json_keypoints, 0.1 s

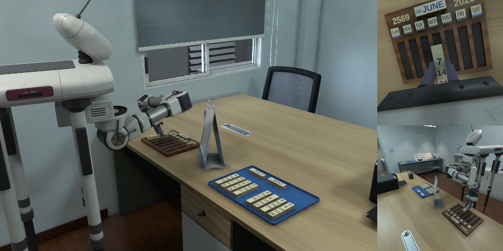R 571 481 833, 37 10 -93, 25 -97 0, 25. Base. Camera 64 -1351 1558, 33 88 -34, 93 -36 -3
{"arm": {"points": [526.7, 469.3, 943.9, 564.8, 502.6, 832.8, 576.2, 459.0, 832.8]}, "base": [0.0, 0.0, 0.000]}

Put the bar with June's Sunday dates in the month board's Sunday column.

{"arm": {"points": [527.2, 532.6, 942.3, 573.3, 565.3, 834.6, 583.2, 527.6, 834.5]}, "base": [0.0, 0.1, 0.000]}
